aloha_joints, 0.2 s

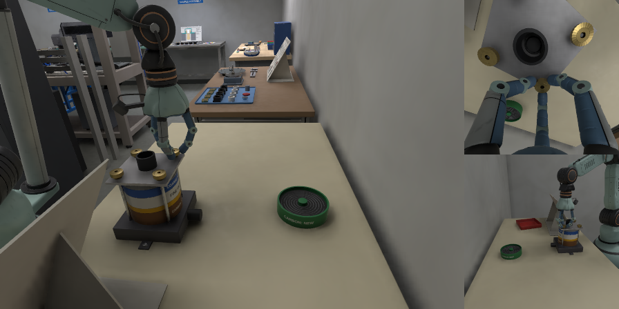R joints -16 -6 111 -3 65 -70, 343 95 168, -1 0 -100, 5 100 0, 23, tips 0 -19 146, 18 9 146, -16 11 146. Torso joints 168. Base. Camera 500 -430 431, -4 88 -47, 100 2 -5
[-0.283, -0.108, 1.940, -0.059, 1.136, -1.214, 0.16, 0.000, -0.019, 0.146, 0.018, 0.009, 0.146, -0.016, 0.011, 0.146, 0.168, 0.000, 0.000, 0.000]

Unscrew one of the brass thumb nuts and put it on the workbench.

[-0.284, -0.110, 1.937, -0.059, 1.139, -0.696, 0.17, 0.000, -0.020, 0.145, 0.017, 0.009, 0.146, -0.017, 0.010, 0.145, 0.168, 0.000, 0.000, 0.000]
